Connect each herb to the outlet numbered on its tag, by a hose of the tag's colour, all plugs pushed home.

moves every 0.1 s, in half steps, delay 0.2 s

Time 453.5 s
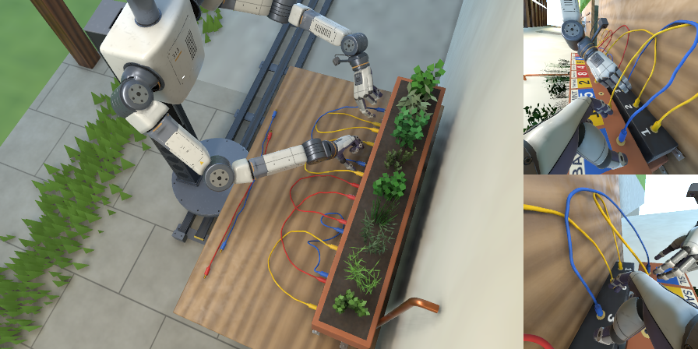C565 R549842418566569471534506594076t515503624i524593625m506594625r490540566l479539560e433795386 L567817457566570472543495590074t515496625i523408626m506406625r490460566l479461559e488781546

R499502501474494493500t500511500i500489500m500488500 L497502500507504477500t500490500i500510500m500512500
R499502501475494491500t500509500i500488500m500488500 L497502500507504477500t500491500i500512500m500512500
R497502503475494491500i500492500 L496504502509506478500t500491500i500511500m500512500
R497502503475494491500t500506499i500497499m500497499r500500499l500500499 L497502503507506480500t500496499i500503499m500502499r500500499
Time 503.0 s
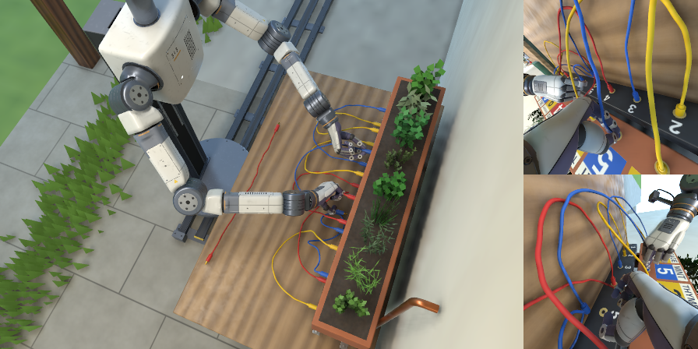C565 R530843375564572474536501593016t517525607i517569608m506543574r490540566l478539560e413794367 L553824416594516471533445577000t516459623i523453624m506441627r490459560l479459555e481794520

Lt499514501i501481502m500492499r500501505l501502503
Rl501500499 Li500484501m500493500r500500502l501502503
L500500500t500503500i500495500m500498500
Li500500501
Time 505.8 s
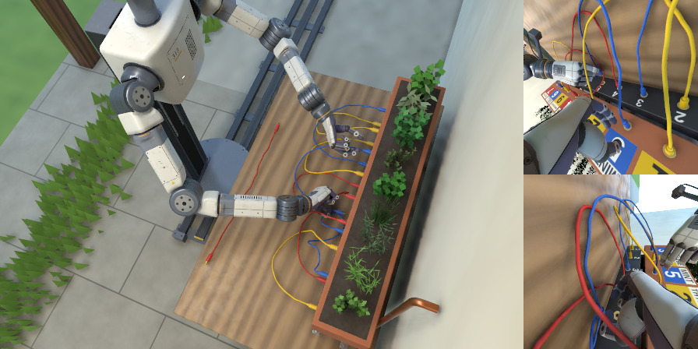C565 R525853374568569474536500593010t517529606i518565607m506543574r490540566l479539559e407800369 L548815418594516471533445577027t515474624i524432625m506432625r490460566l479461559e481794524

Rt500504500i500496500
R499506501i501495500
Rt501503500i501495500
Rt501503500i501495500
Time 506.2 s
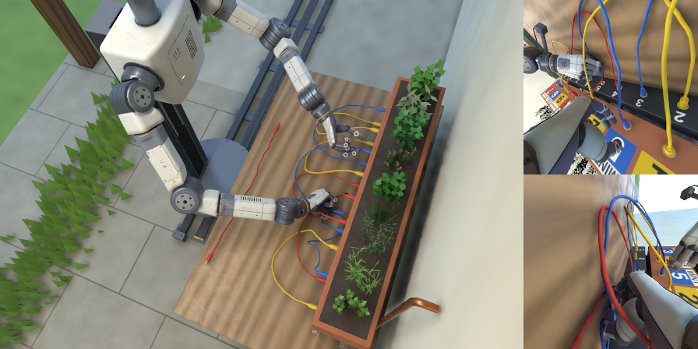C565 R525857374568568474536499593005t517532606i518561608m506543574r490540566l478539560e408801371 L548815418594516471533445577027t515474624i524432625m506432625r490460566l479461559e481794524

Rt501498500i500495500
Ri500495500
Ri500495500
Ri501495499
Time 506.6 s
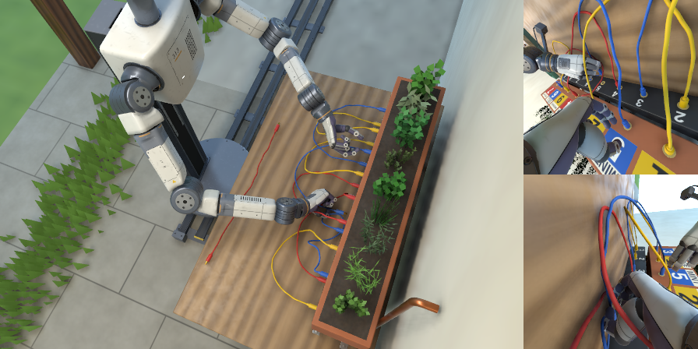C565 R525857375568569474536499593001t517533606i519555608m506543574r490540566l478539560e408801371 L548815418594516471533445577027t515474624i524432625m506432625r490460566l479461559e481794524

Ri501495499
Ri500498499
Rt500504499i500498499m500500499r500500499l501500499
Rt501507498i501495497m500500497r500500497l501500497
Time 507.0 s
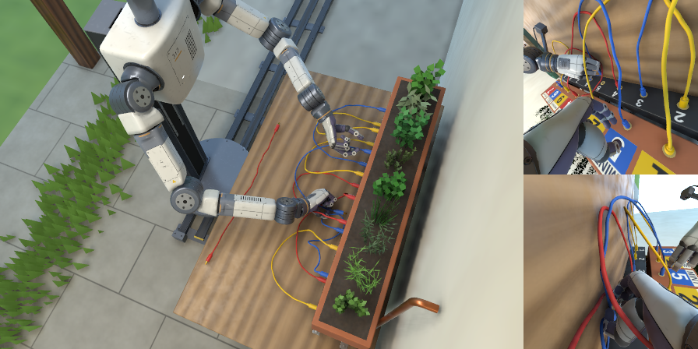C565 R525857375568569474536499593001t517531606i519550607m506543574r490540566l478539560e408801371 L548815418594516471533445577027t515474624i524432625m506432625r490460566l479461559e481794524

Rt501508497i501494496
Rt501508497i502493496m500500497r500500497l501500497
Ri502492495m500500497r500500497l501500497
Rt501508496m500500497r500500497
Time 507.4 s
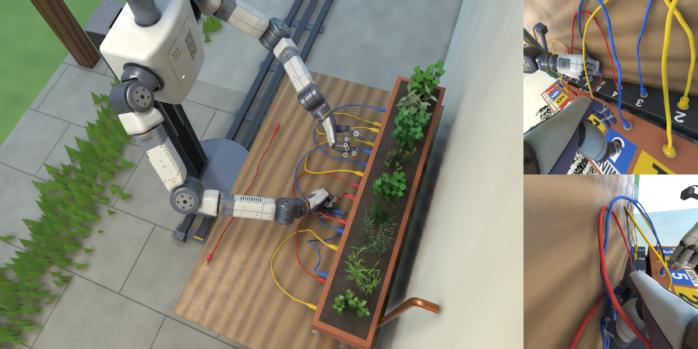C565 R525857375568569474536499593000t518535606i519550607m507543572r490540564l479539557e408801371 L548815418594516471533445577027t515474624i524432625m506432625r490460566l479461559e481794524

R500498500m500500497r500500497l500500498
R500496500t501507497m500500497r500500497l500500498
R499494504500496500500t500505498i501494497m500500497l500500498
R499494510499490499500m500500497r500501498l500501498
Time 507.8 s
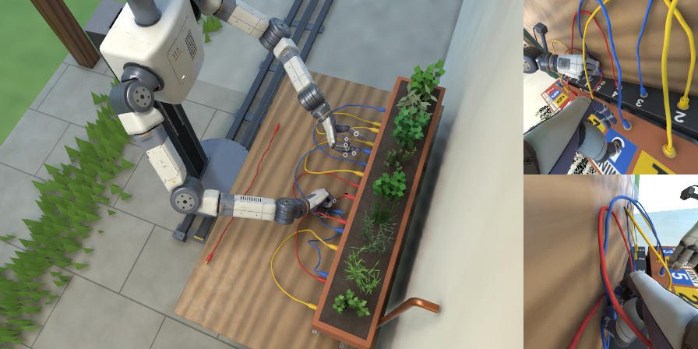C565 R525857374568569474536499593000t518535606i519550607m507543568r491540560l479539554e408801371 L548815418594516471533445577027t515474624i524432625m506432625r490460566l479461559e481794524

R498496517500486500500m500500497
R497498521500484500500i501494496m500501498r499501499
R497502519500488500500t500506498m500501498r499501499l500501499
R498506511500492500500m500501499
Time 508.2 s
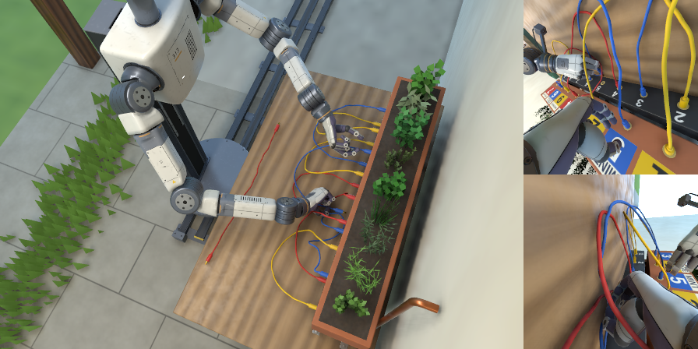C565 R524856377570569479529499596000t518535606i520549608m507544564r491541558l479540552e408801371 L548815418594516471533445577027t515474624i524432625m506432625r490460566l479461559e481794524

Rt500504498i498497497m500500501r500501500l500500501
R496508502t500499499i497506499m500499506r500499504l501498502
Rt500494501i497514500m499501508r500499507l500499505
Rt500493502i498515500m499500509l500499504
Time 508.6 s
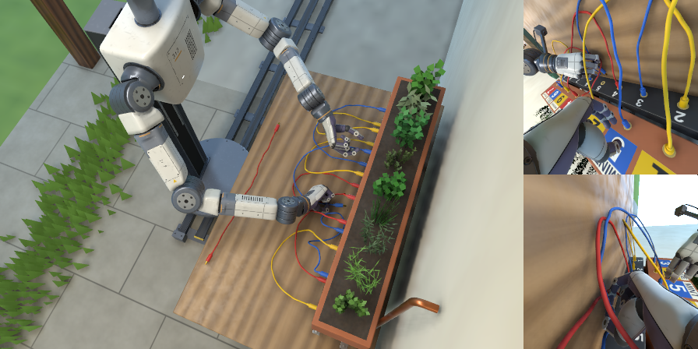C565 R524856379571569483525499597000t518535606i522549608m507545563r490541557l478541552e409801371 L548815418594516471533445577027t515474624i524432625m506432625r490460566l479461559e481794524

Rt500494501i498514500r500500504
Rt500498500i498509500r500500502l500500502
Ri499506500r500500502
Rl501500502
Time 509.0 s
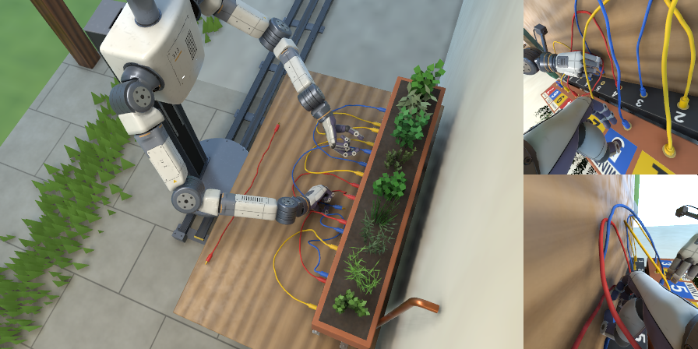C565 R524857379571569483524499597012t517528607i518566607m506544574r490540564l478539557e409801372 L548816418594516471533445577027t515474624i524432625m506432625r490460566l479461559e481794524

Ri500501501
Ri500499501
Ri500498501l500500501
Ri500498500
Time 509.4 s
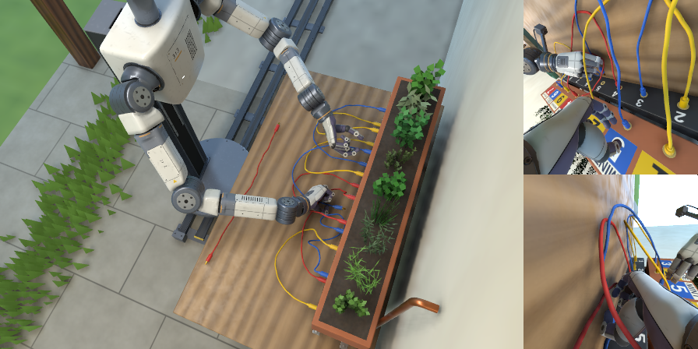C565 R524857379571569483525499597014t518528607i517570608m506544574r490540566l479539559e409801372 L548816418594516471533445577027t515474624i524432625m506432625r490460566l479461559e481794524

R500488500i500497500
R500472500
R510466498i500498500
R524472494500502500500
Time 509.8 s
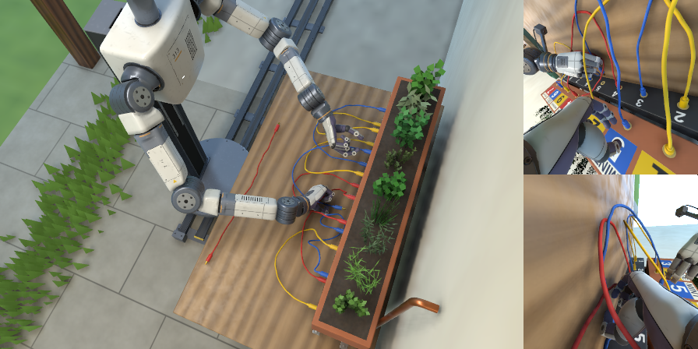C565 R524855379571569483525499597012t518529607i517567608m506544574r490540566l479539559e408800370 L548816418594516471533445577027t515474624i524432625m506432625r490460566l479461559e481794524

R536478492500504500500
R539482492500506500500
R536484492500506500500
R532486491
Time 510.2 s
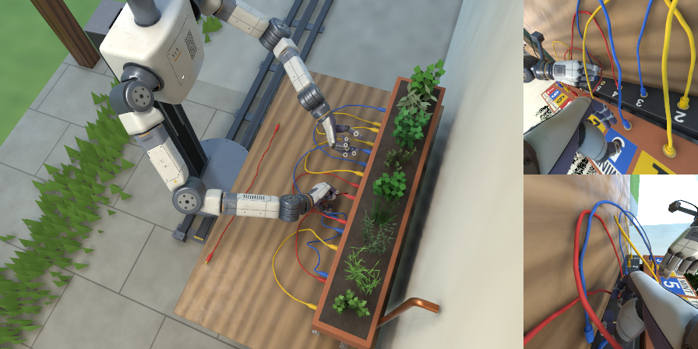C565 R529850378570569481526499596011t518529607i517566608m506544574r490540566l479539559e413798371 L548815418594516472533445577027t515474624i524432625m506432625r490460566l479461559e481794524

R524490494500502500500t499499499
hold
hold
Rt500499500
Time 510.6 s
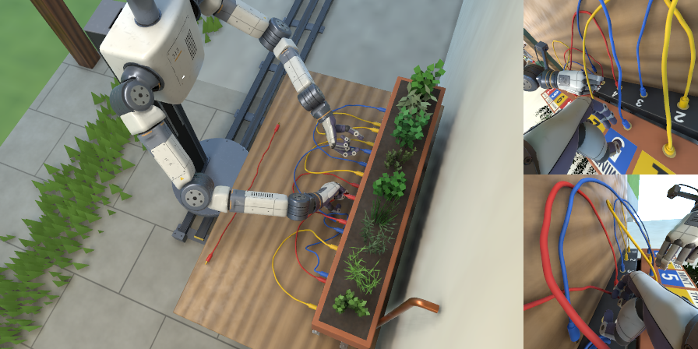C565 R535847377570569480529499596012t517528606i517566608m506544574r490540566l479539559e418796372 L548816418594516472533445577027t515474624i524432625m506432625r490460566l479461559e481794524

hold
hold
hold
Rt500500501
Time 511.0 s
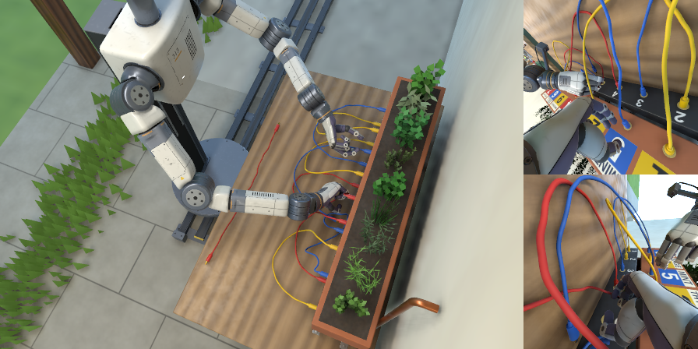C565 R535847377570569479529499596013t517528606i517566608m506544574r490540566l479539559e418796372 L548815418594516471533445577027t515474624i524432625m506432625r490460566l479461559e481794524

hold
hold
Rt500501500
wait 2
R489502506500504500500e484500488
R477502511500508500500
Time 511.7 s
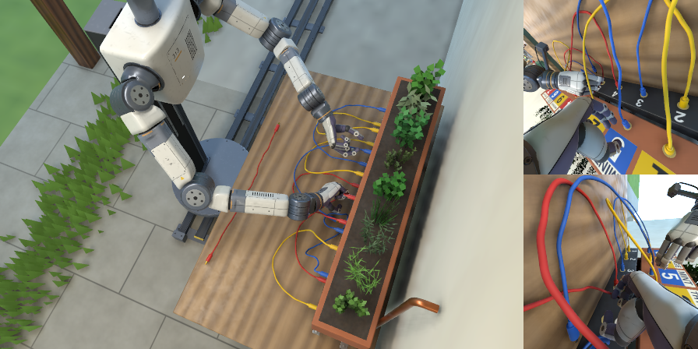C565 R535847377570569479529499596012t517528607i517566608m506544574r490540566l479539559e418797372 L548816418594516471533445577027t515474624i524432625m506432625r490460566l479461559e481794524

R463504515500510500500
R457504518500510500500
R456506519500512500500
R457504515500514500500
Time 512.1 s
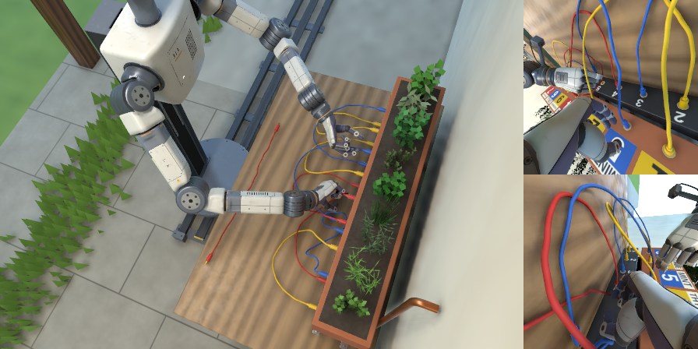C565 R529848379568569475534499594012t517528607i517566608m506544574r490540566l479539559e409798368 L548816418594516471533445577027t515474624i524432625m506432625r490460566l479461559e481794524

R455508505500520500500
R454508494500522500500
R454508491501524499500
R457508488500524500500
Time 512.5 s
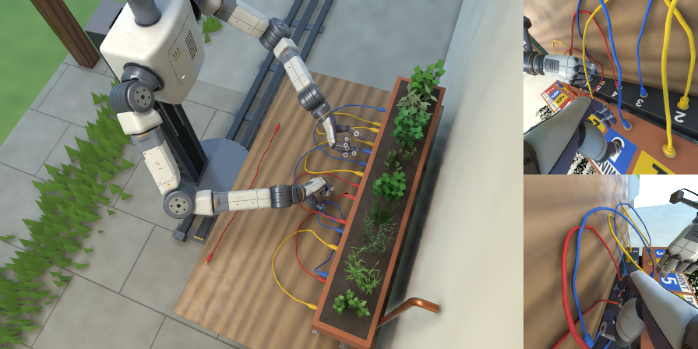C565 R520849381565569467546500589012t517528607i517566608m506544574r490540566l479539559e398800366 L548816418594516471533445577027t515474624i524432625m506432625r490460566l479461559e481794524

R461508489500522500500
R470506492500518500500
R483504495500510500500
hold
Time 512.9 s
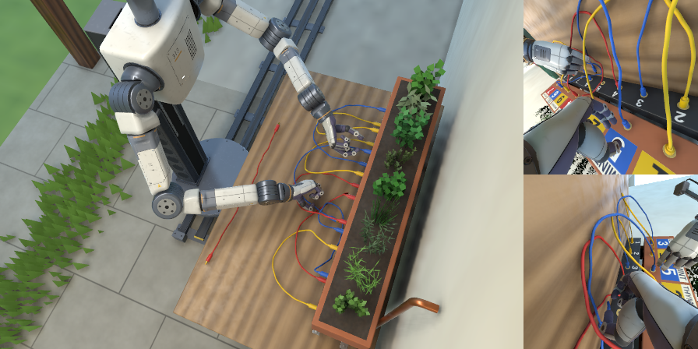C565 R511851378559569458559499581012t517528607i517566608m506544574r490540566l479539559e389806370 L548815418594516471533445577027t515474624i524432625m506432625r490460566l479461559e481794524

hold
hold
R500510500
R500522500
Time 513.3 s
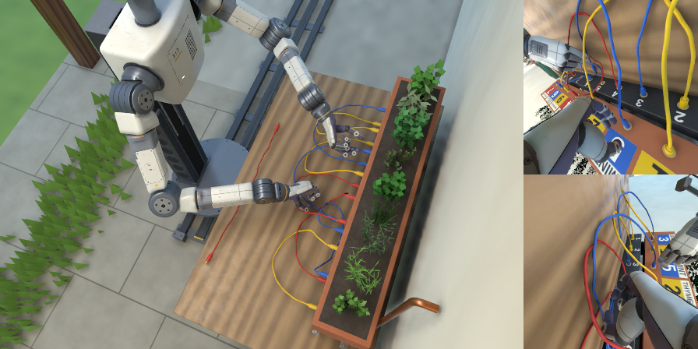C565 R509851378558569456561499579012t517528607i517566608m506544574r490540566l479539559e388806371 L548816418594516471533445577027t515474624i524432625m506432625r490460566l479461559e481794524

R501530501
R501528501
R500518500
R499506501
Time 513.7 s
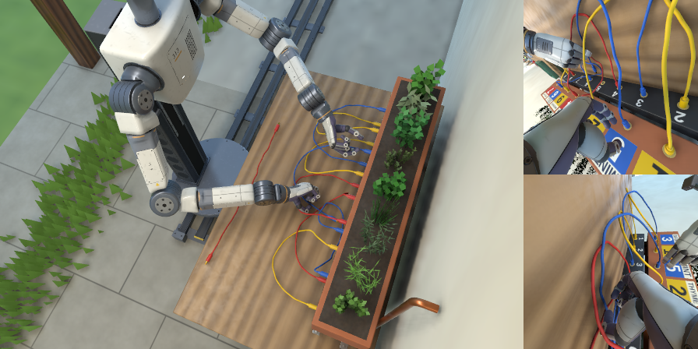C565 R510856378558569456561499579012t517528607i517566608m506544574r490540566l479539559e388807372 L548816418594516471533445577027t515474624i524432625m506432625r490460566l479461559e481794524

hold
R500500500t501504500i501494500
hold
R500502500t500504500i501494500
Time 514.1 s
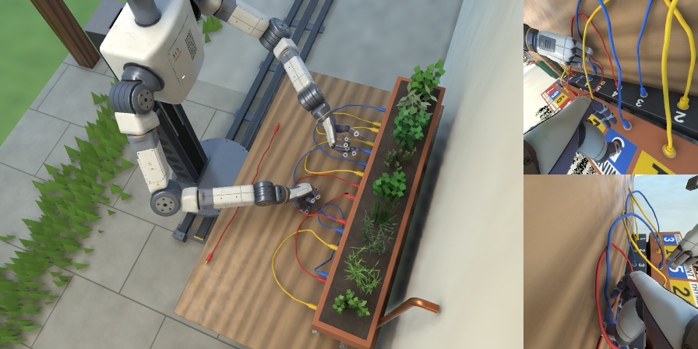C565 R509857378558569456561499579012t517528607i517566608m506544574r490540566l479539559e389807372 L548815418594516471533445577027t515474624i524432625m506432625r490460566l479461559e481794524

Ri501494500
Ri501494500
Rt500502500i500494500
Rt500503500i500494499
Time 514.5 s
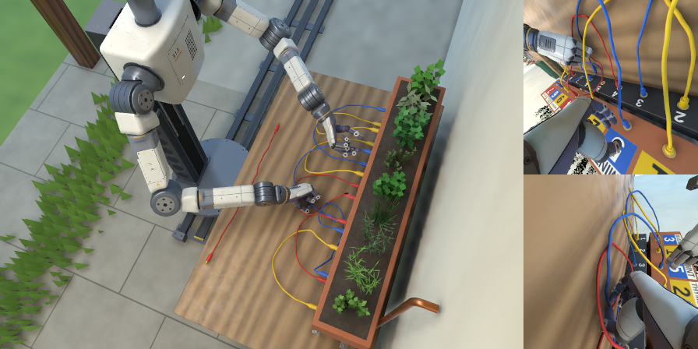C565 R509857378558569456561499579003t517533607i519558609m506544574r490540566l479539559e389807372 L548816418594516471533445577027t515474624i524432625m506432625r490460566l479461559e481794524

Rt500504500i500494499
Ri501495499
Rt500504499i501495498
Rt500504499i501495498
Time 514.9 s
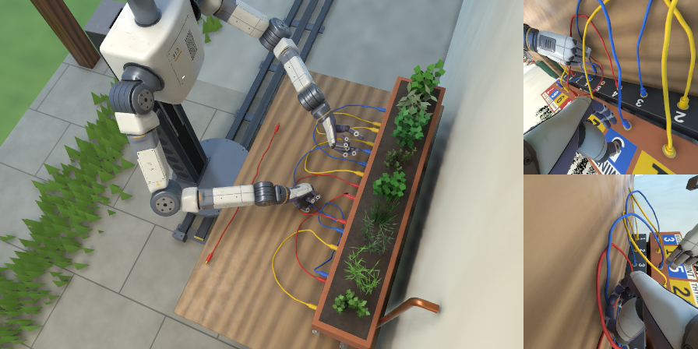C565 R509857378558569456561499579000t517536607i519553609m506544574r490540566l479539559e389807372 L548816418594516471533445577027t515474624i524432625m506432625r490460566l479461559e481794524

Rt500502499i500498499
Rt501504497i501496497
Rt501507496i502492495m500500497r500500497l500500498
Rt501511494i502489493l501500497
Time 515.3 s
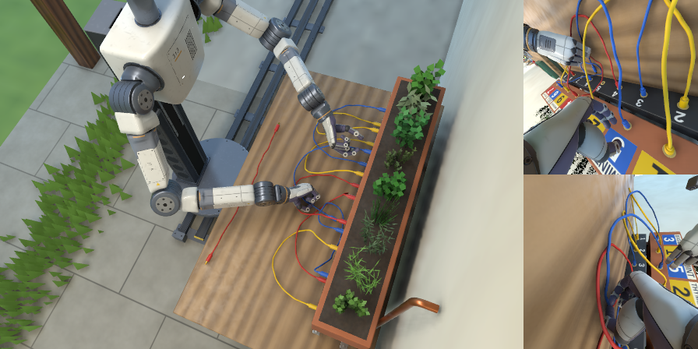C565 R509857378558569456561499579000t518536607i519552609m506544574r490540566l479539559e389807372 L548815418594516471533445577027t515474624i524432625m506432625r490460566l479461559e481794524

Rm500500497r500500497
Rm500500497r500500497l501501497
Rm500500497r500500497
Rm501500497r500500497l500500498
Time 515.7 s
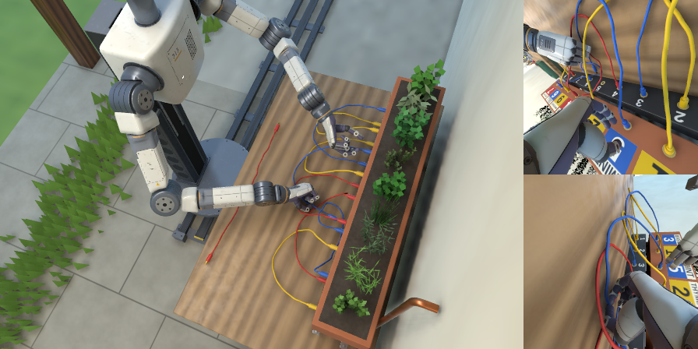C565 R509857378558569456561499579000t518537607i520552608m506544570r490540562l479540556e389807372 L548815418594516471533445577027t515474624i524432625m506432625r490460566l479461559e481794524

Rm501500497r500500497l500500498
Rm500500497l500500498
Rm500500497r500501498l500501498
Rm500500497r500501498l500501498
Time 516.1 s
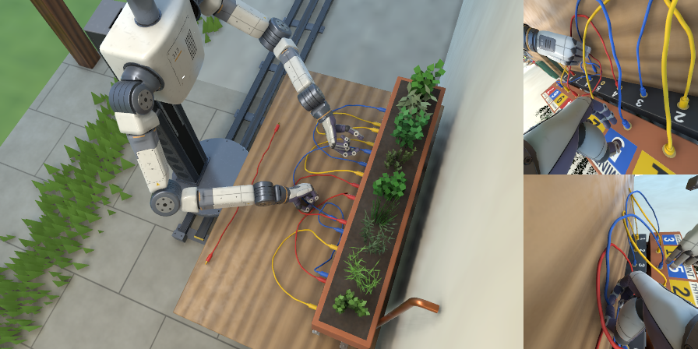C565 R509857378558569456561499579000t518537607i520552608m506544565r490540558l479540553e389807372 L548815418594516471533445577027t515474624i524432625m506432625r490460566l479461559e481794524

Rm500501498
Rr500501499l500501499
hold
Rr499502499
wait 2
R497494503
R492488506
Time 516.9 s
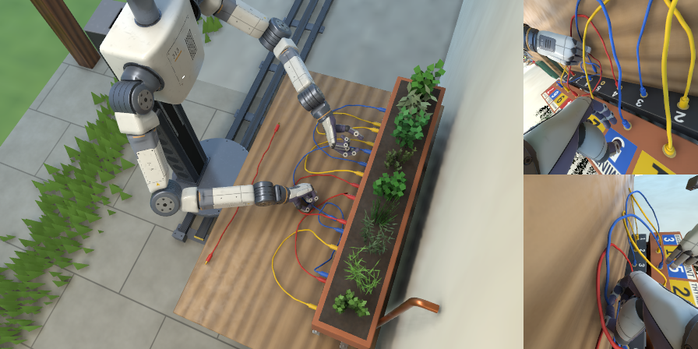C565 R509857378558569456561499579000t518537607i520552608m506545563r490543556l478542551e389807372 L548815418594516471533445577027t515474624i524432625m506432625r490460566l479461559e481794524

R485484511500502500500t501509495i501491494
R477484517t501506497i501494496m500500499
R472486523499502499500t500505498i500495497
R467490524499504499500m500500501
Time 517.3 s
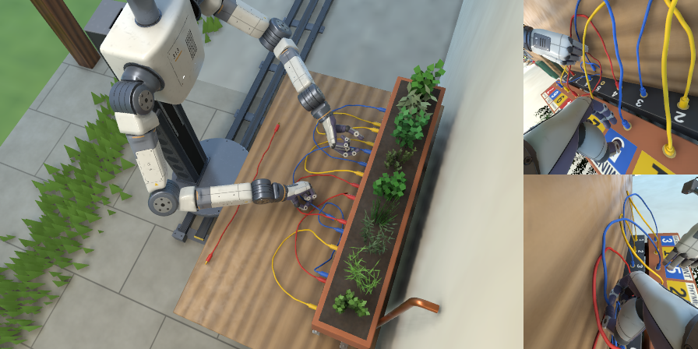C565 R506854380557569456562499578000t518537607i521552608m506545563r490543556l478542551e385808373 L548816418594516471533445577027t515474624i524432625m506432625r490460566l479461559e481794524

R466492526500504500500m500500501
R466492526500504500500
R466492526500504500500r500500501
R465492527500506500500
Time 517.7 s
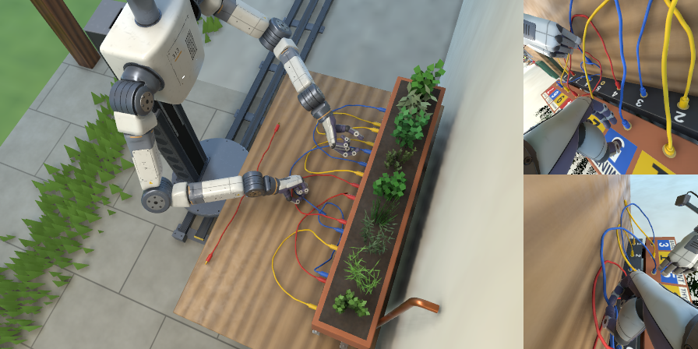C565 R500852385557568454564499577000t517537607i519552608m506545563r490543556l478542551e379810377 L548816418594516471533445577027t515474624i524432625m506432625r490460566l479461559e481794524

R466492529500506500500
R465492527500506500500
R463490529500508500500e464516546
R465490527500508500500e464516549
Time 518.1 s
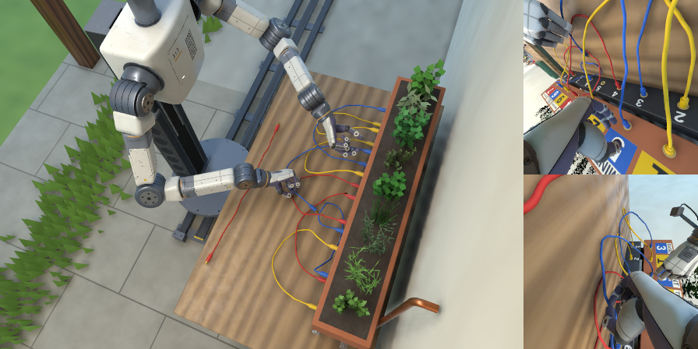C565 R493851391555568452567499575000t518537607i519552608m506545563r490543557l478542551e372813383 L548815418594516471533445577027t515474624i524432625m506432625r490460566l479461559e481794524

R470492524500506500500e470512543
R476494518500506500500e475506531
R485496511e487502518
Re496502507
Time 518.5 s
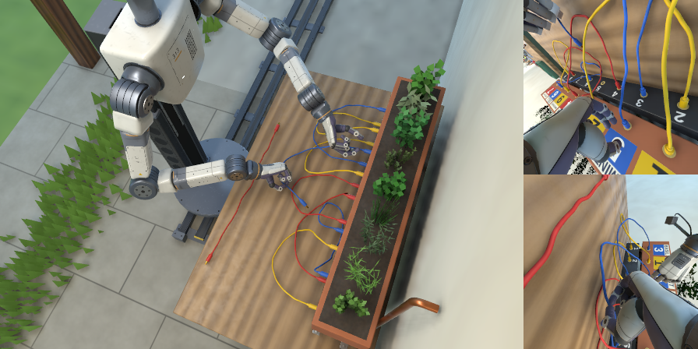C565 R485849396552568449571499571000t518537607i519552608m506545563r490543557l478542551e364816393 L548815418594516471533445577027t515474624i524432625m506432625r490460566l479461559e481794524

hold
hold
hold
R499498501
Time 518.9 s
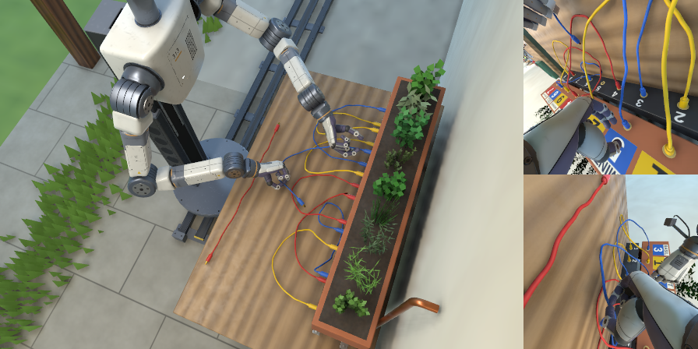C565 R485849397552568449571499570000t518537607i519552608m506545563r490543557l478542551e363817394 L548816418594516471533445577027t515474624i524432625m506432625r490460566l479461559e481794524

R491486508500502500500
R482472514500506500500
R474460520500510500500
R466458523499514501500
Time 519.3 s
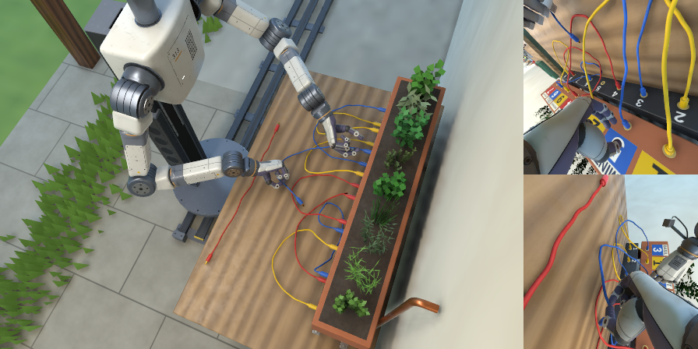C565 R483847398551569448572499570000t518537607i519552608m506545563r490543557l478542551e362817395 L548816418594516471533445577027t515474624i524432625m506432625r490460566l479461559e481794524

R457472521499524501500
R453490514500534500500t500506497i501494496e463506601
R457506499500540500500e471500584
R467514486500542500500r500500499e483498555
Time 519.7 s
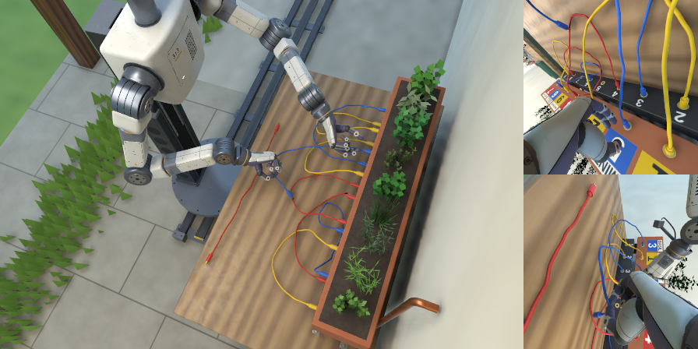C565 R474840402541569440583499556000t517537607i519552608m506545563r490543557l478542551e355818411 L548816418594516471533445577027t515474624i524432625m506432625r490460566l479461559e481794524

R477522472500540500500t500505497i501495497e496500531
R482526463500540500500e505502518
R486528458499540501500e512504514
R489528461497536500500i501494496e515504511
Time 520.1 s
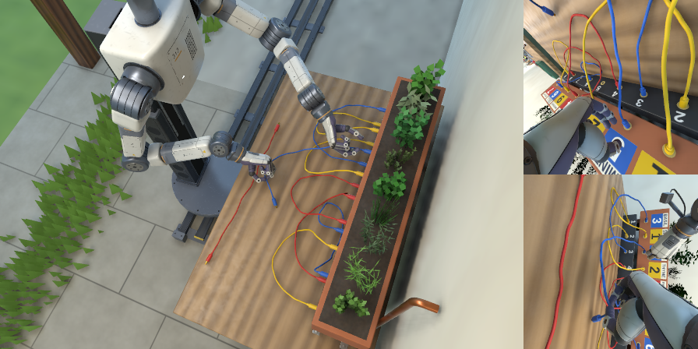C565 R468844396522569431595499530000t517537607i519552608m506545563r490543556l478542551e353818419 L548816418594516471533445577027t515474624i524432625m506432625r490460566l479461559e481794524

R491534471499526499500i501495497e510504495
R493540481500514500500e504502477
R495544485500508500500e502500464
R498540487r500500501l500500501e504498463
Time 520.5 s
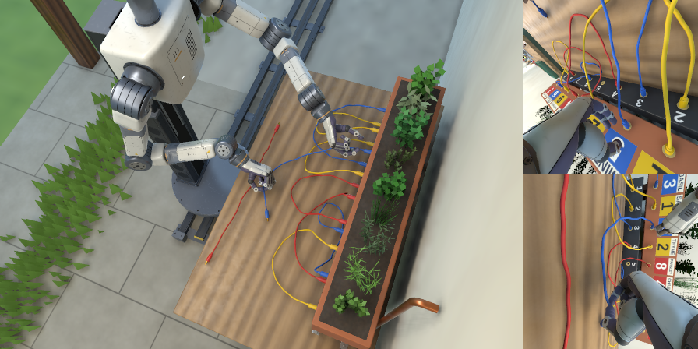C565 R465850390509568428599499512000t517536607i519552608m506545563r490543556l478542551e355819420 L548816418594516471533445577027t515474624i524432625m506432625r490460566l479461559e481794524

R500526494500502500500t500501498i500500498m500500502r500499502e504498469
R500510497t500494501i499510500m500500504r500498506l501498505e503498476
Rt500489500i498516500m500499510r500499504l501498506e502498486
R500502500t500489501i498515500r500497505l500499503
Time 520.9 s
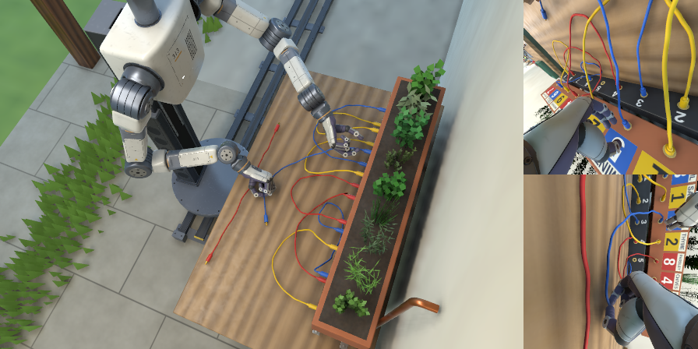C565 R465857388507568427600499509000t517536606i519554608m507545565r490541559l478541553e356819412 L548815418594516471533445577027t515474624i524432625m506432625r490460566l479461559e481794524

Rt500494500i499508500r500498503l500500502
R500498500m500500502r500499503l500500502
R500484500
R500470497
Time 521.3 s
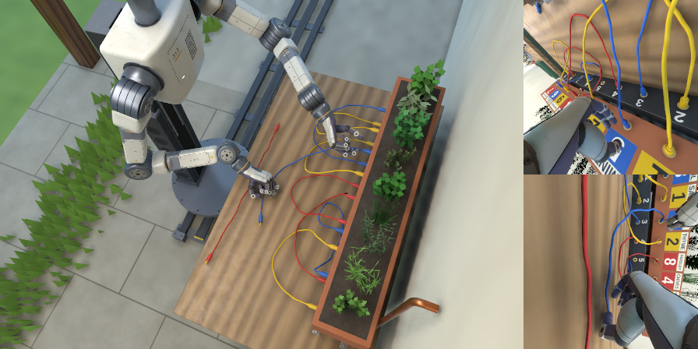C565 R465857388507568427600499509016t517525607i517568608m506544573r490539564l478540557e356818411 L548816418594516471533445577027t515474624i524432625m506432625r490460566l479461559e481794524

R499460480500504500500r500501501l501500501
R501456457500508500500r500501501
R501458433500510500500
R500464422500510500500l500499501
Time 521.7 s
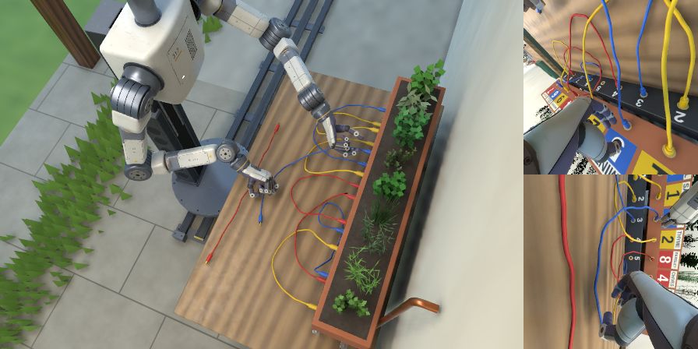C565 R465849384505568427600499506016t517525607i517568608m507544574r490540566l479540559e356818409 L548815418594516471533445577027t515474624i524432625m506432625r490460566l479461559e481794524

R499472424500510500500
R499478438500510500500
R499488465
hold
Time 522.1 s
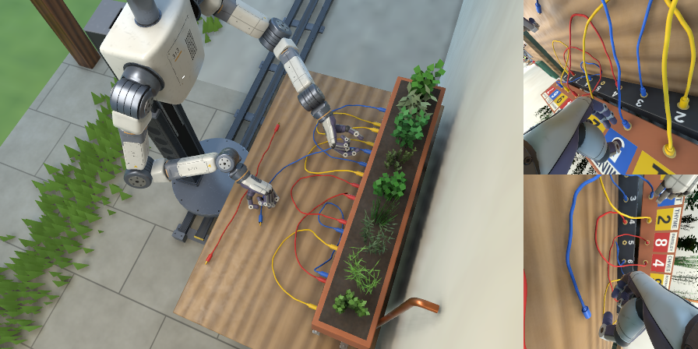C565 R464843370501569427600499500016t517525607i517568608m507544574r490540566l479539560e358818403 L548816418594516471533445577027t515474624i524432625m506432625r490460566l479461559e481794524

R500498500
hold
hold
hold
